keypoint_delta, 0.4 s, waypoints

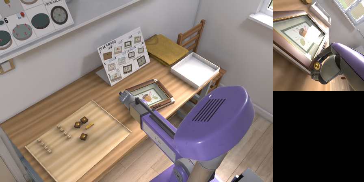R 105 1326 1054, 4 100 -5, 85 -1 53, 33, tips 16 21 122, 24 69 123, 6 69 123, -8 29 64, -17 31 56. Base. Camera 1390, 5 73 68, 100 -6 0

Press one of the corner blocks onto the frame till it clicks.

R500502500513501508488501493t500510498i499496499m500494498r500500498l501500501 B500500500
